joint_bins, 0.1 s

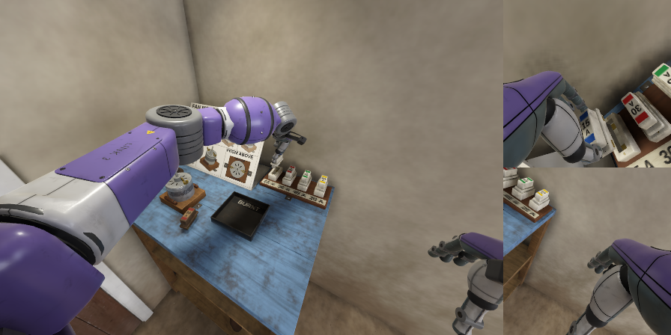R joints 90 55 -50 141 -126 102 -111, 434 -162 983, 0 0 -100, 100 0 0, 96, tips 15 -12 123, 21 106 124, 4 106 125, -13 107 122. L joints 121 30 -99 57 63 -59 33, 732 259 937, -1 26 -97, -100 -2 0, 33, tips 13 -13 124, 16 -78 125, 6 -45 63, -10 -43 56. Torso joints 388. Base. Head 31 35. Camera 175 46 1286, 70 43 -57, 52 -85 0

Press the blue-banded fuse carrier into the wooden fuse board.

128 128 128 128 128 128 128 255 128 128 128 128 128 128 128 128 128 128 128 128 126 128 128 127 127 130 129 48 129 128 128 128 128 128 128 128 128 128 128 128 128 128 128 128 128 128
